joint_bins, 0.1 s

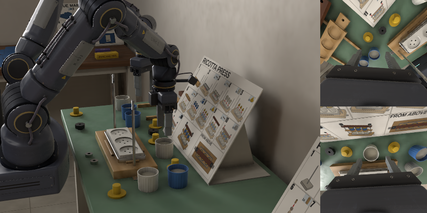R joints -4 36 16 99 -34 58 39, 464 -115 101, -1 -1 -100, 0 -100 1, 71. L joints -9 31 8 95 -27 63 -22, 473 137 145, 0 0 -100, -79 -61 0, 71. Torso joints 479. Base. Camera 61 -1455 645, 26 91 -32, 96 -28 0

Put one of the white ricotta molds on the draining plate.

127 130 128 128 127 127 129 165 138 125 126 130 128 125 117 165 128 128 128 128
